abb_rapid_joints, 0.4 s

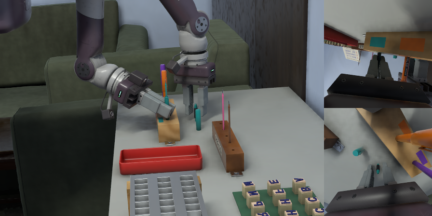R joints -20 80 20 43 0 38 -29, 530 -22 30, -1 -1 -100, -75 66 0, 28. L joints -38 67 52 67 1 -71 0, 436 -104 69, 71 -55 -43, 61 79 0, 9. Torso joints 821. Base. Camera 165 -1286 466, 20 93 -31, 97 -23 -6
T_ROB_R: MoveAbsJ [-19.7,80.4,19.6,42.7,-0.4,37.6,-28.7], vmax, fine, tool0;
T_ROB_R: g_MoveTo 27.6;
T_ROB_L: MoveAbsJ [-38.3,67.1,52.2,66.7,0.5,-70.7,0.2], vmax, fine, tool0;
T_ROB_L: g_MoveTo 9.1;
Set_torso [821.3];
Set_base [0.0,0.0,0.0];

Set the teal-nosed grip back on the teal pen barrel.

T_ROB_R: MoveAbsJ [-19.9,80.9,19.7,42.4,-0.7,36.8,-28.2], vmax, fine, tool0;
T_ROB_R: g_MoveTo 0.0;
T_ROB_L: MoveAbsJ [-38.3,67.2,52.2,66.6,0.5,-70.7,0.2], vmax, fine, tool0;
T_ROB_L: g_MoveTo 0.0;
